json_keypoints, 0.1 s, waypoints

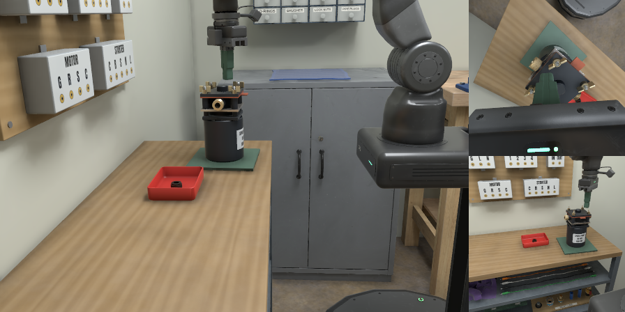R 520 -46 219, 0 0 -100, -63 78 0, 0. Camera 439 1136 370, 6 -95 -30, -100 -5 -3
{"arm": {"points": [519.7, -46.3, 339.2, 526.0, -53.9, 219.2, 513.4, -38.4, 219.2]}}

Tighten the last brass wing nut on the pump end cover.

{"arm": {"points": [519.2, -46.0, 339.3, 525.3, -53.7, 219.2, 512.7, -38.1, 219.3]}}
